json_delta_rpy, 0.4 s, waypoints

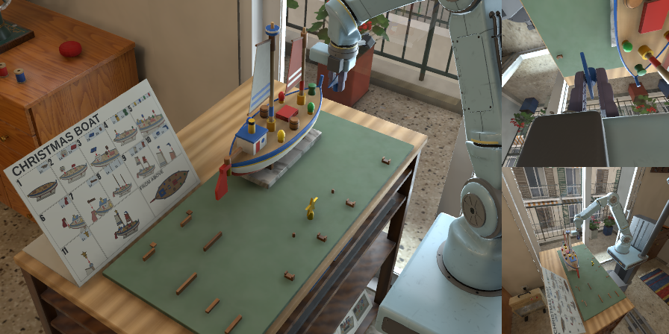R 510 -201 258, 1 -1 -100, 100 -1 1, 14. Base. Camera -31 942 1054, 44 -62 -65, -82 -57 0

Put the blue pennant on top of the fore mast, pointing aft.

{"arm": {"position": {"x": 71.9, "y": -36.7, "z": 84.6}, "rotation": {"roll": 0.5, "pitch": 0.8, "yaw": -0.6}, "grip": 0.10}, "base": {"forward": 0.0, "left": 0.7, "turn_left": 0.0}}
